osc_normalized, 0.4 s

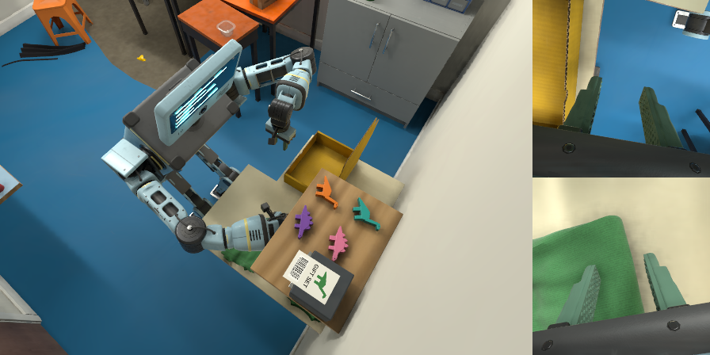R 533 -109 814, -56 -6 -82, 0 100 -7, 46. L 407 198 901, 0 0 -100, -100 0 0, 40. Base. Camera 801 -372 1936, -30 35 -89, 80 60 -3

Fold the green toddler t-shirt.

[0.010, -0.017, -0.135, 0.005, 0.043, 0.039, 0.16, 0.000, 0.000, 0.000, 0.000, 0.000, 0.000, 0.27, 0.000, 0.000, 0.000]
